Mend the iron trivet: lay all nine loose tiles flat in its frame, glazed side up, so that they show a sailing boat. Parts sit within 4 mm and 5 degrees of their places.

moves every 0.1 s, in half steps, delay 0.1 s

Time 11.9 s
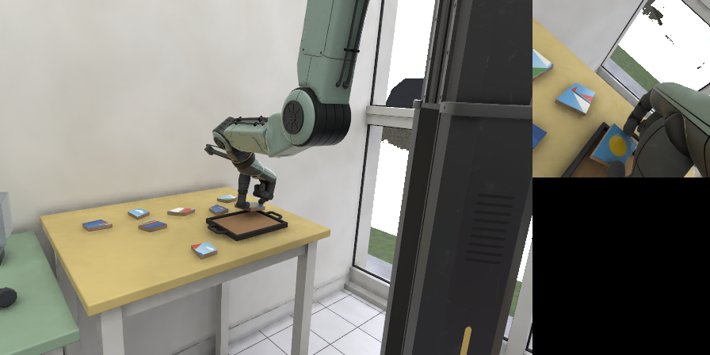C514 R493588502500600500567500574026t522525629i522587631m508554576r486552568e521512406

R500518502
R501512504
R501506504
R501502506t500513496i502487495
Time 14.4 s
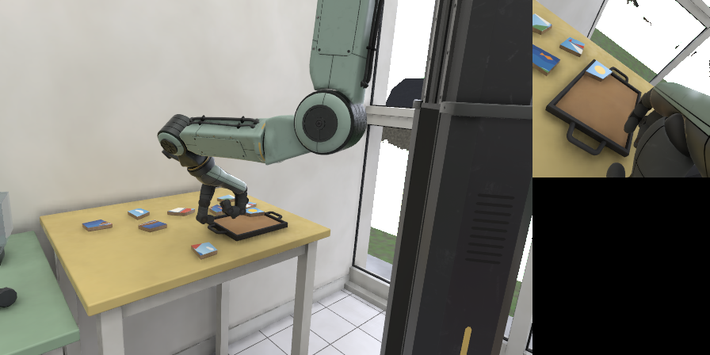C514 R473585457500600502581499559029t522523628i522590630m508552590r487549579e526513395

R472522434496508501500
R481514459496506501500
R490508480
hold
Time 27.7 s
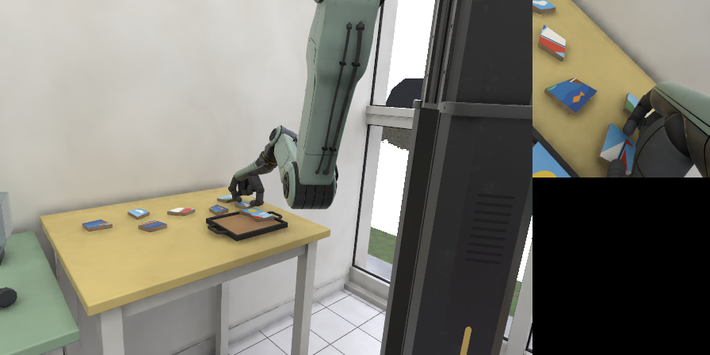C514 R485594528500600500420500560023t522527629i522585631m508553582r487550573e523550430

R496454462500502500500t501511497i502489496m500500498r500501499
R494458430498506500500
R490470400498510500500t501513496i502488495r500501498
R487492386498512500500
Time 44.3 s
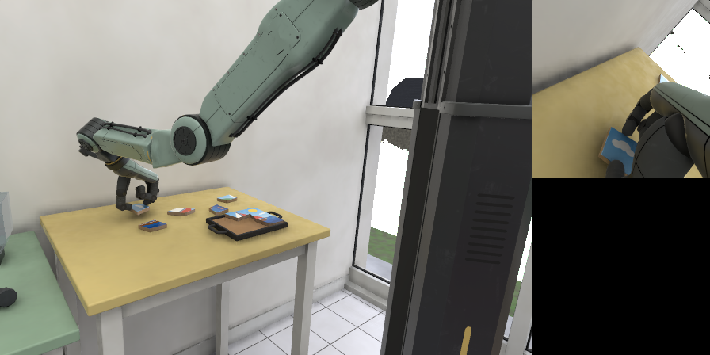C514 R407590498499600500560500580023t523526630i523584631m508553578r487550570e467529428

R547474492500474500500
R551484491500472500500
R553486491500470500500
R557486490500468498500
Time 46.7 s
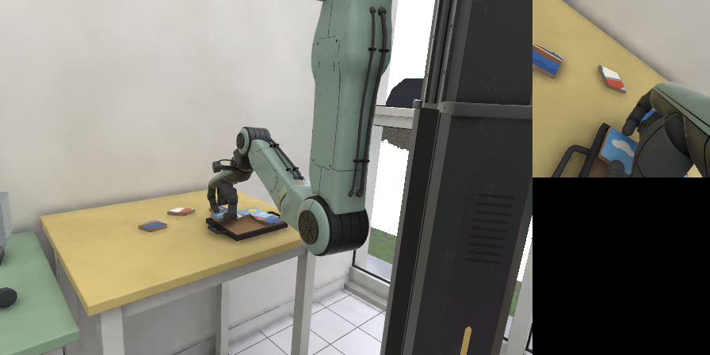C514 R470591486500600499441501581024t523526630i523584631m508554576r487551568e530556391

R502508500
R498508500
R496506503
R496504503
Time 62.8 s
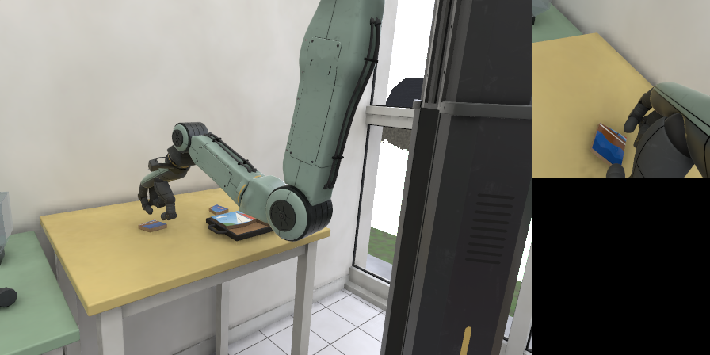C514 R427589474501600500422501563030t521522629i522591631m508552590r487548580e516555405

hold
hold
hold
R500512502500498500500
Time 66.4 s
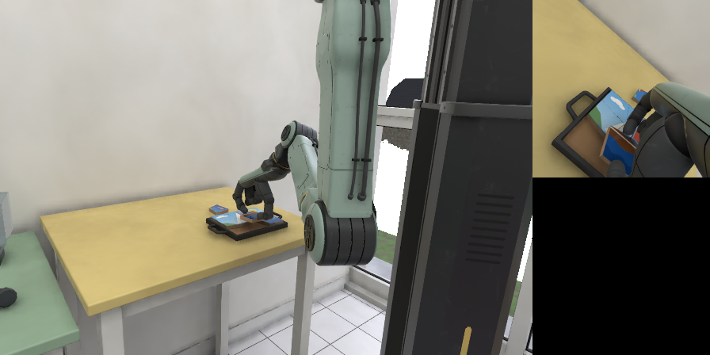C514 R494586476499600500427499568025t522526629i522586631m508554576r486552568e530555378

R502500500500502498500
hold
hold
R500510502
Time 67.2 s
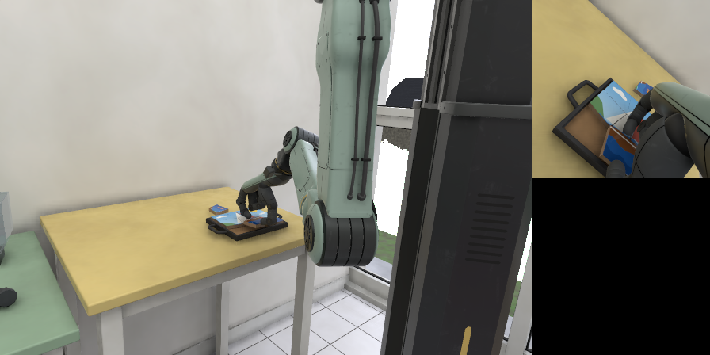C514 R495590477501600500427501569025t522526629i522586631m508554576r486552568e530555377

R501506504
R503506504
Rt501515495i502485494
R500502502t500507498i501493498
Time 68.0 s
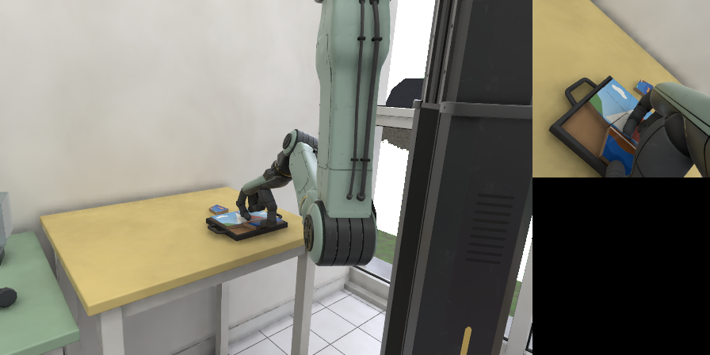C514 R495591478501600500427500569026t523525629i522586631m508554576r486552568e530555378

Rt500498500i500503500
Ri499504501
R500496500
R500488500i499503501
R495478505500494500500t500499500i500503500m500499502r500499502
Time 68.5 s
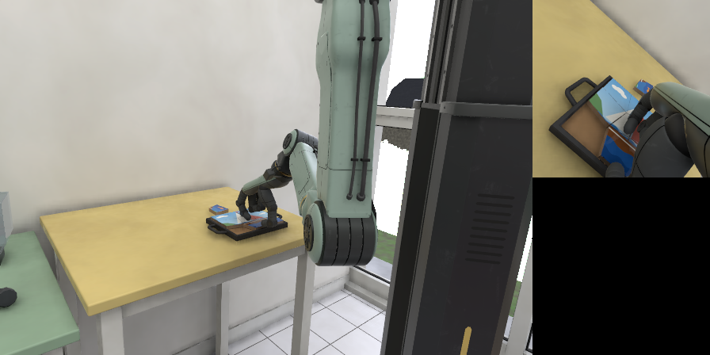C514 R495591478501600500427500569030t522523629i522589631m508554576r486552568e530555378

R489468515500484500500t499499500i500501500m500499507r500498506
R474468530500466500500i500499500r500499506
R460472545498448502500m500500507r501499507
R452480555498436502500m500500507r501499506
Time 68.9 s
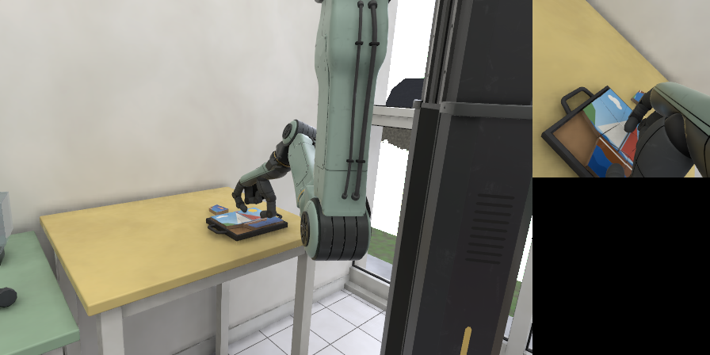C514 R492585481501600501419500558031t522522629i522591631m508553582r486550573e529556387

R449490560498432500500r501498505
R449498560498432500500r500499503
R449504558498432502500m500500501
R450508553498436502500m500500501
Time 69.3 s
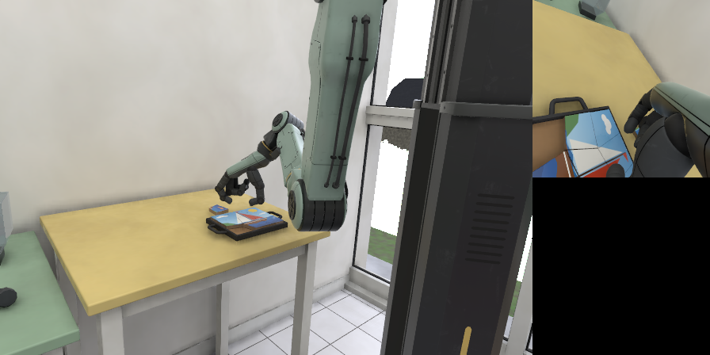C514 R481583493501600500401501512030t522522629i522590631m508553589r487549579e525554415

R455512550500440500500
R459514547500444500500
R462514543500450502500
R465516538500454502500
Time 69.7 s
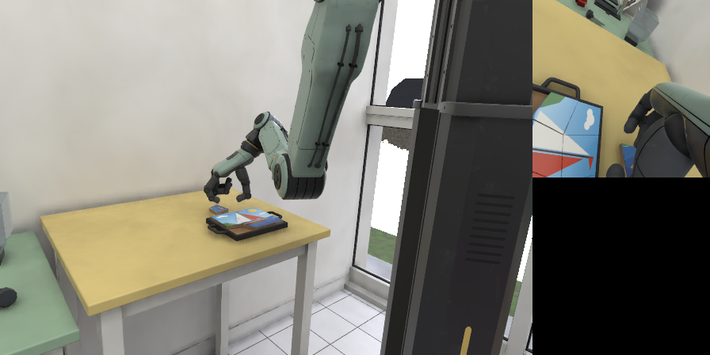C514 R471586505500600499406500465030t522522629i522590631m508553589r487549580e517545439

R468518535502456500500
R475516528502466500500
R482512520500476502500
R490506510500486502500
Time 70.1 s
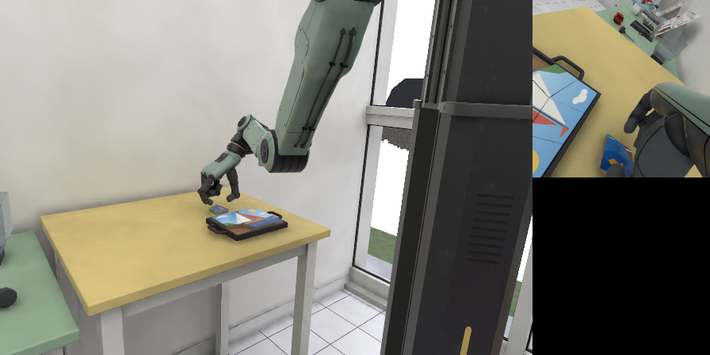C514 R464590512500600499422500437030t522522629i522590631m508553589r487549580e510535454

hold
R500498498502500500500
hold
R500500500
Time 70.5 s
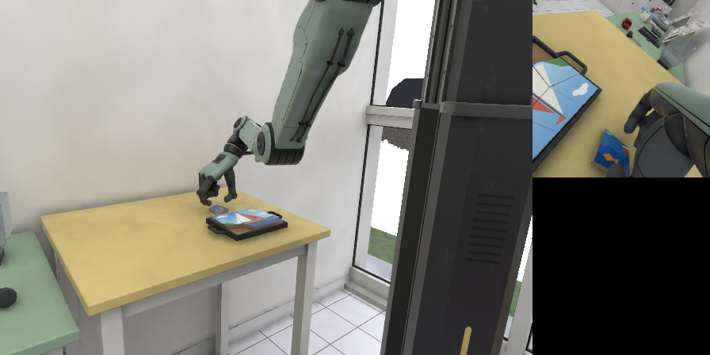C514 R463590514500600500427499432030t522522629i522590631m508553589r487549580e508532457

hold
R500510502
R500520502
R500522500
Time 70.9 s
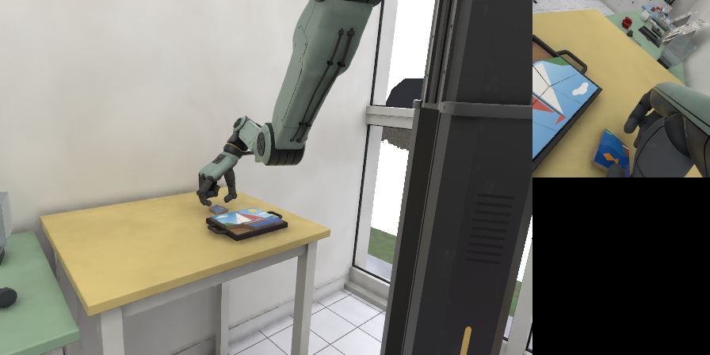C514 R463591514500600500427500432030t522522629i522590631m508553589r487549580e508532457

R500518500t500502499i500499499
R500510500t501505499i501496499
R500504500t501508499i501492499
Rt500510500i501490500
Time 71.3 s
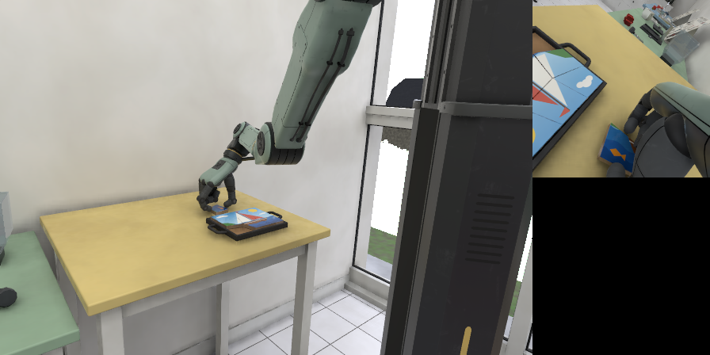C514 R463595514500600500427500432028t522524629i522589630m508553589r487549580e508532457

Rt500506500i500499500
Rt500503499i500497499m500500499r500500499
Ri501496498m500500497r500500497
Rt501504498i501493498m500500496r500500496
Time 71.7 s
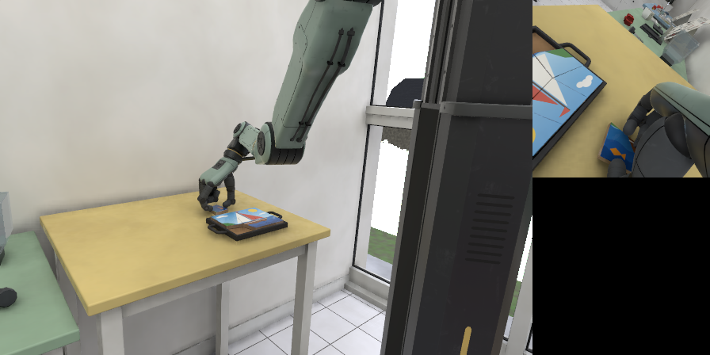C514 R463595514500600500427500432022t522528629i522586631m508553589r487549580e508532457

Rt501506498i501493498m500500496
Rt501507498i501492498m500500496r500500497
R500500500t500508498m500500497r500501497
R500496500i501491497m500500497
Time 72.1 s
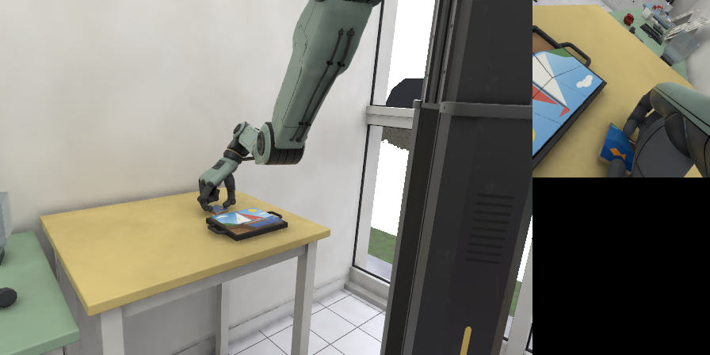C514 R463595514500600500427500432023t522527629i522585630m508553584r487549575e508532457

R500488500t500509497r500501498
R500476498502502500500t501510497i502490497
R504464491500510500500
R509456482500518500500t501511496i502489496m500500498r500500499
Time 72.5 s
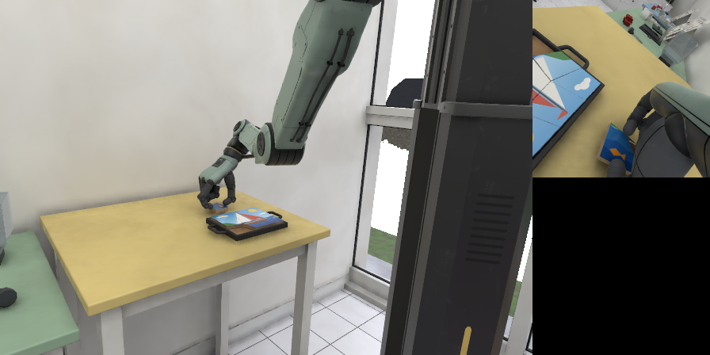C514 R463593514500600501426500433022t522527629i522585631m508553581r487550572e508533456

R513462473500528500500
R517472464500538500500t500513496i501488495r500501498
R522480457498544500500
R523486452498550500500t500514496i502487495m500501499
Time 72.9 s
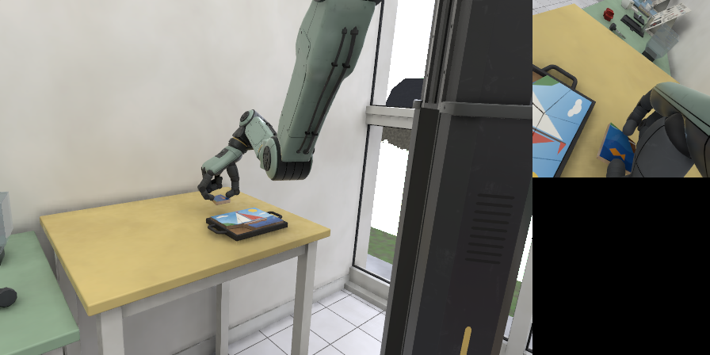C514 R465584508500600501414501449022t523527629i522585631m508553580r487550571e513540446

R526494448500556500500
R529498443500560500500t501515495i503485494m500501498r500500499
R530500439498564500500
R530502437498566500500t501516494i503484494m500500498r500500498
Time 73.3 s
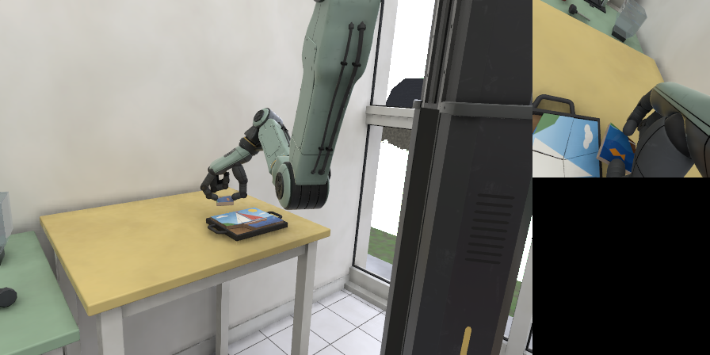C514 R471582497500600501401500489023t523527630i522585631m508554578r487551570e520551426

R530506439500566500500
R530510439500566500500
R530512437500566500500
R528512437502566500500
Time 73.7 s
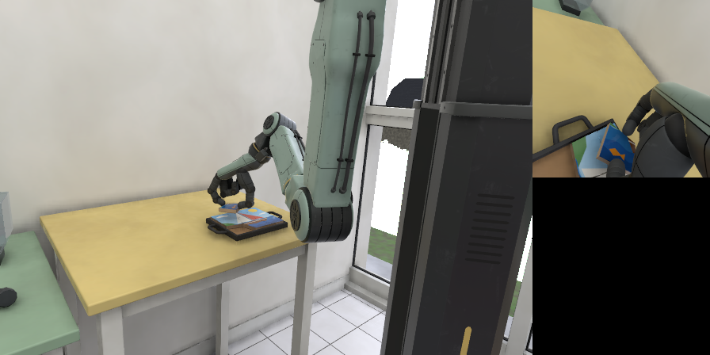C514 R478583484500600500408500539023t523527629i523584631m508554577r487551568e527556398

R529514441502564500500
R526514448500556500500
R519512463500540500500
R510508480500522498500
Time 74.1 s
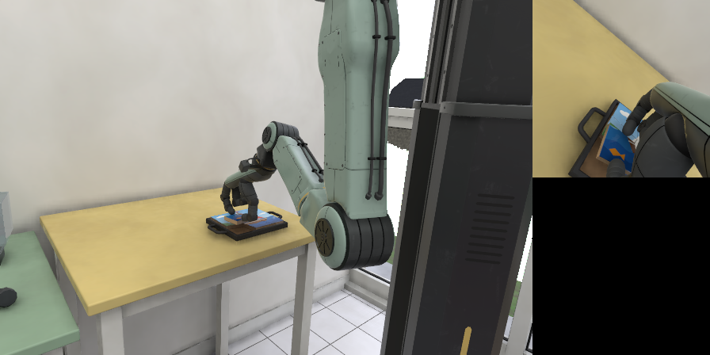C514 R484586471500600500436500577023t523527629i523584631m508554577r487551568e536554373

R503504493500508498500
hold
R500500500
hold
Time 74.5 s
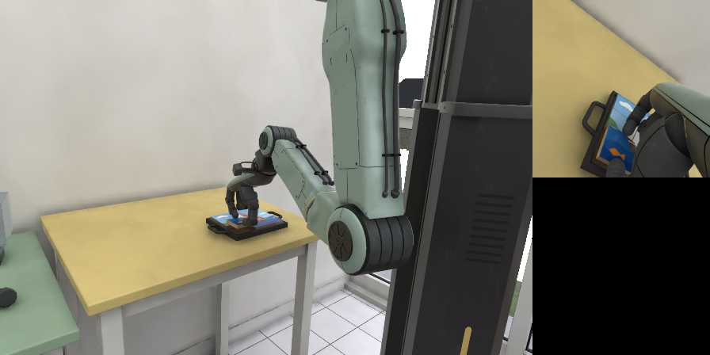C514 R485587468500600500445500583023t523527629i523584631m508554577r487551568e539552369

R500504500
R500516502500498500500
R501520504500496500500
R501512506
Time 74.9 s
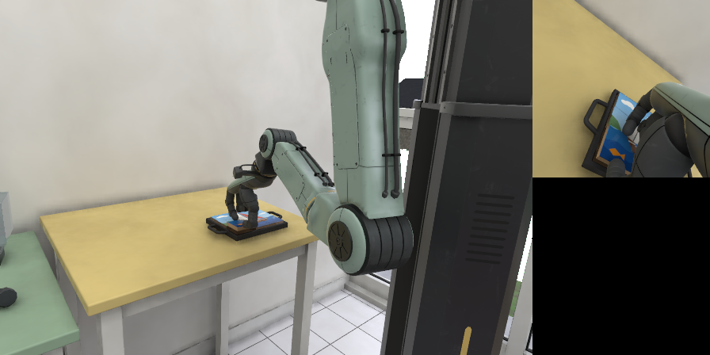C514 R486589468501600500444500583023t523527629i523584631m508554577r487551568e539552369

R499506506
R499506504
R500508500t500510496i501490496
Rt500502500i500498500
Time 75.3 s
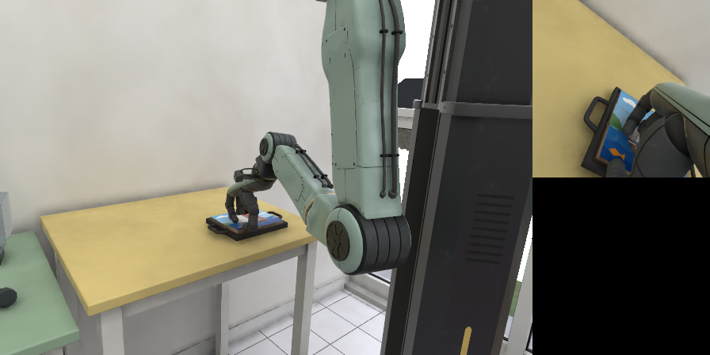C514 R485591470500600500443500582023t523527629i523584631m508554577r487551568e538553370

R500502500t500499500i500501500
R500502500
Rt500498500i500502500
hold
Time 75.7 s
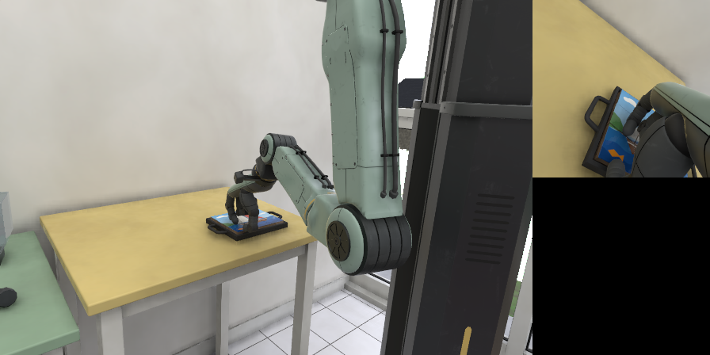C514 R486591469500600501443500582024t523526630i523585631m508554577r487551568e538553369

Rt500498500i500504501
R500496500
R500484500i500504501
R507468503t500498500i499504500m500500501r500500501
R520452510t499495503i499505503m500499506r500498506
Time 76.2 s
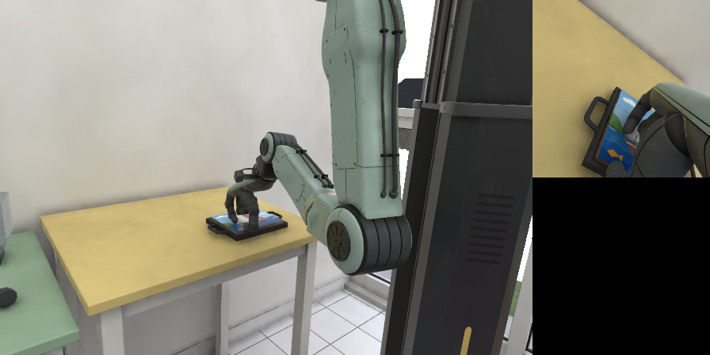C514 R486590469500600501443500582028t522524630i523588632m508554577r487551568e538553369

R539442519t495493510i498506508m500500507r500497508
R559440527498500500500t495491514i498505512m500500507r500498508
R574442532t498492514i498505514m500500507r500500505
R576438531t502494509r500500503
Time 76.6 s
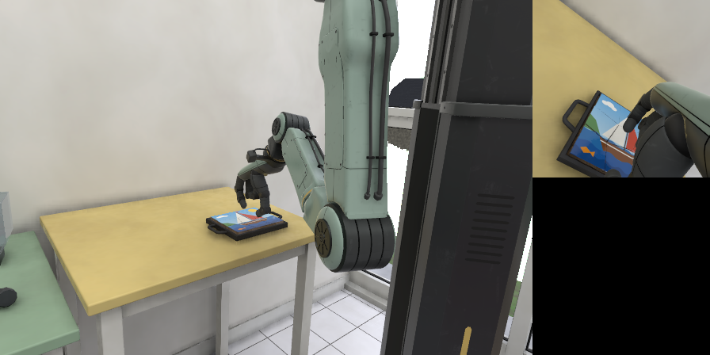C514 R494578473500600501443499582039t519517639i521596640m508553584r487548576e533554373

R572428530t503497504i500503504m500499504r500500502
R556436523t502498501i500504501
R534456515t501499501m500500501
R516476507t500498501i500502501
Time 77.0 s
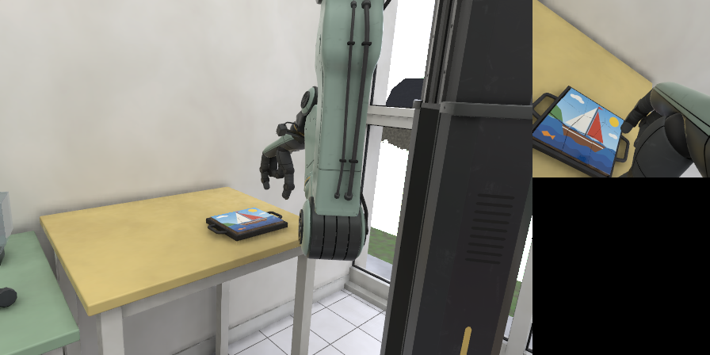C514 R508564479499600501443499582047t521511648i520601649m508552589r487548579e528556386

Rt498499500
hold
hold
R500500502
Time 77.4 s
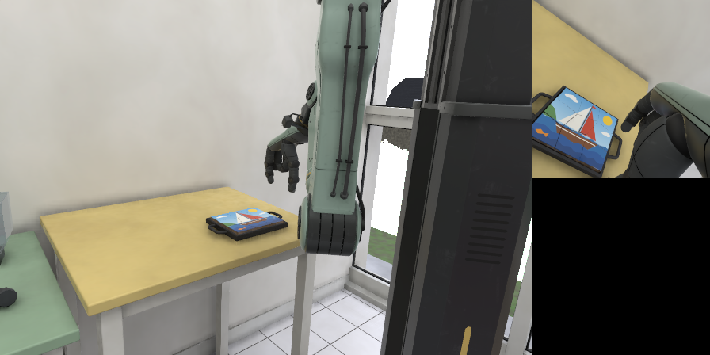C514 R510561480500600500443500582049t519509649i519603650m508553590r487548579e528556390

hold
hold
hold
hold
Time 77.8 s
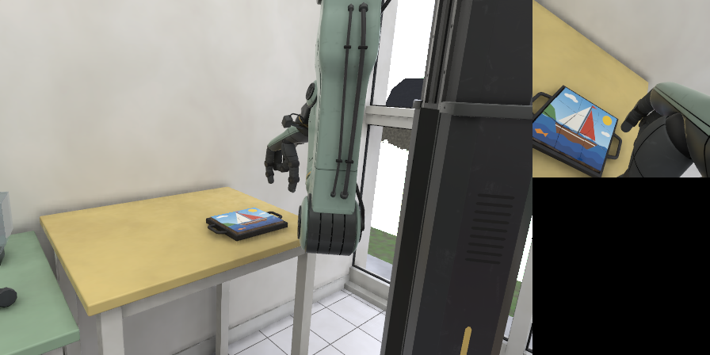C514 R511561480500600500443500582049t519509648i519603650m508553590r487548579e528556390

hold
hold
hold
hold
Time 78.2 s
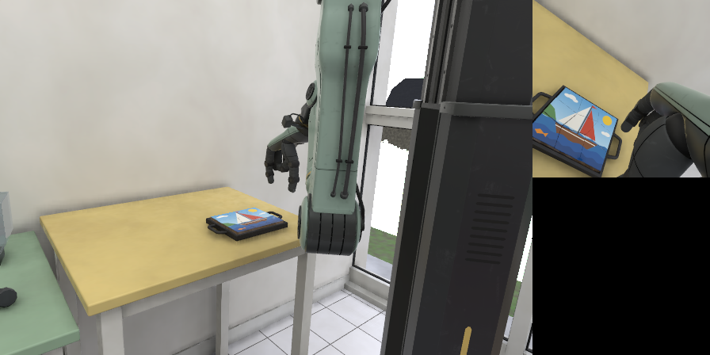C514 R511561480500600500443500582049t519509648i519603650m508553590r487548579e528556390

done
